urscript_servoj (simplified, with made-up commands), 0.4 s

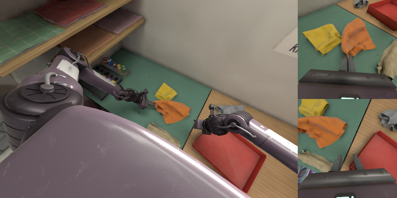R joints 64 36 -98 99 -51 -33 -68, 456 -74 162, 27 15 -95, 49 -87 1, 35. L joints 54 56 -121 79 15 11 -116, 460 251 69, 46 -55 -69, -77 -64 -1, 2. Torso joints 940. Base. Head 35 59. Camera 111 40 835, 41 29 -86, 57 -82 0
right: servoj([1.1087, 0.6240, -1.7037, 1.7287, -0.8950, -0.5776, -1.1886])
right: rq_move(174)
left: servoj([0.9447, 0.9798, -2.1169, 1.3857, 0.2595, 0.1977, -2.0257])
left: rq_move(250)
set_torso([0.940])
set_base([0.000, 0.000, 0.0000])
set_head([0.6076, 1.0366])

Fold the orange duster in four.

right: servoj([1.0651, 0.5483, -1.6397, 1.6632, -0.9719, -0.6047, -0.9534])
right: rq_move(183)
left: rq_move(248)
set_base([0.000, 0.000, 0.0003])
